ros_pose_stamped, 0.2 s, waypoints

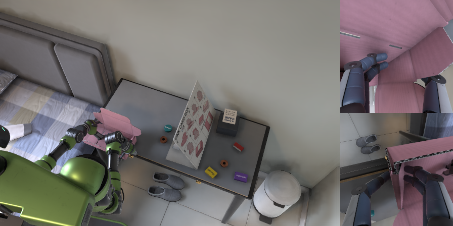R 527 -147 37, 32 16 -94, 20 95 23, 26, tips 0 -20 144, 12 24 146, -12 22 146. L 625 15 36, 34 -58 -74, 93 30 19, 40, tips 0 31 145, 12 -27 142, -12 -25 146. Base. Camera -199 -528 1633, 54 10 -84, 20 -98 1
right_pose: {position: {x: 0.5266, y: -0.1470, z: 0.0366}, orientation: {x: 0.116, y: 0.977, z: 0.099, w: 0.150}}
right_gripper: {position: 0.0259}
right_thumb: {thumb_x: 0.0000, thumb_y: -0.0200, thumb_z: 0.1436}
right_index: {index_x: 0.0115, index_y: 0.0239, index_z: 0.1456}
right_middle: {middle_x: -0.0115, middle_y: 0.0221, middle_z: 0.1460}
left_pose: {position: {x: 0.6252, y: 0.0155, z: 0.0356}, orientation: {x: 0.576, y: 0.734, z: -0.132, w: 0.335}}
left_gripper: {position: 0.0396}
left_thumb: {thumb_x: 0.0000, thumb_y: 0.0310, thumb_z: 0.1453}
left_index: {index_x: 0.0115, index_y: -0.0267, index_z: 0.1419}
left_middle: {middle_x: -0.0115, middle_y: -0.0247, middle_z: 0.1460}
base: {forward: 0.0000, left: 0.0000, turn_left: 0.000}

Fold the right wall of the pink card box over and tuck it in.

right_pose: {position: {x: 0.5273, y: -0.1490, z: 0.0373}, orientation: {x: 0.121, y: 0.971, z: 0.137, w: 0.155}}
right_gripper: {position: 0.0106}
right_thumb: {thumb_x: 0.0000, thumb_y: -0.0116, thumb_z: 0.1416}
right_index: {index_x: 0.0115, index_y: 0.0169, index_z: 0.1445}
right_middle: {middle_x: -0.0115, middle_y: 0.0131, middle_z: 0.1440}
left_pose: {position: {x: 0.6238, y: 0.0209, z: 0.0219}, orientation: {x: 0.586, y: 0.731, z: -0.110, w: 0.331}}
left_gripper: {position: 0.0247}
left_thumb: {thumb_x: 0.0000, thumb_y: 0.0262, thumb_z: 0.1443}
left_index: {index_x: 0.0115, index_y: -0.0277, index_z: 0.1461}
left_middle: {middle_x: -0.0115, middle_y: -0.0240, middle_z: 0.1461}
base: {forward: 0.0006, left: -0.0001, turn_left: 0.000}
